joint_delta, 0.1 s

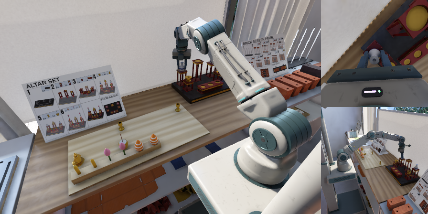R joints -3 55 -23 52 15 65 25, 765 -107 160, 15 -13 -98, -63 -77 0, 35. Torso joints 435. Base. Camera -99 413 587, 74 -30 -60, -41 -91 -6

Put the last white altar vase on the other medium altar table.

R500501500502500497500516 B500500500
